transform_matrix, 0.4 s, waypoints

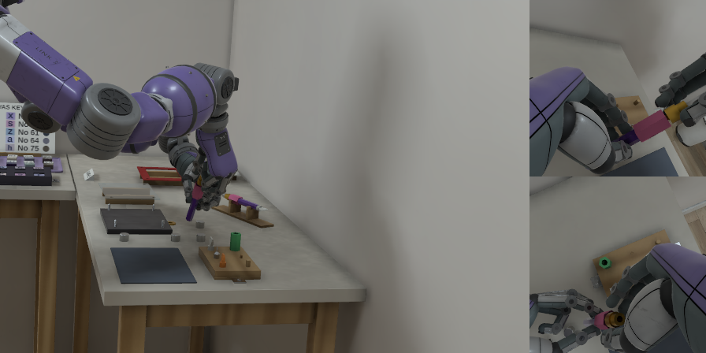R 485 15 167, -28 69 -66, 56 -44 -70, 24, tips 14 26 124, 24 64 125, 6 65 126, -10 42 59. L 478 60 110, -34 -83 -45, -93 23 28, 7, tips 15 -35 123, 25 -57 126, 7 -57 125, -10 -42 56. Base. Camera 217 -1682 528, 22 96 -20, 97 -21 8
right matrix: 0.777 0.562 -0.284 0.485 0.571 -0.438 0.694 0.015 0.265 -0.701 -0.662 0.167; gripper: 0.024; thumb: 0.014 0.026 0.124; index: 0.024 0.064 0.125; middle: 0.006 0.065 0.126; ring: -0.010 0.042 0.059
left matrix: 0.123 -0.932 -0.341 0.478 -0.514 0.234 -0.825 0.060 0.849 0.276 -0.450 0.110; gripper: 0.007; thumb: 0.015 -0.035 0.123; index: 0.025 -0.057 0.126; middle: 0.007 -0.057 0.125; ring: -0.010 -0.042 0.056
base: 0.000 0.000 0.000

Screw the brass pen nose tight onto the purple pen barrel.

right matrix: -0.003 0.921 -0.390 0.485 0.841 0.213 0.497 0.017 0.541 -0.326 -0.775 0.168; gripper: 0.021; thumb: 0.015 0.028 0.124; index: 0.024 0.065 0.125; ring: -0.010 0.041 0.065
left matrix: 0.122 -0.932 -0.341 0.478 -0.514 0.234 -0.825 0.061 0.849 0.276 -0.451 0.110; gripper: 0.000; thumb: 0.023 -0.079 0.095; index: 0.018 -0.032 0.112; middle: 0.004 -0.033 0.110
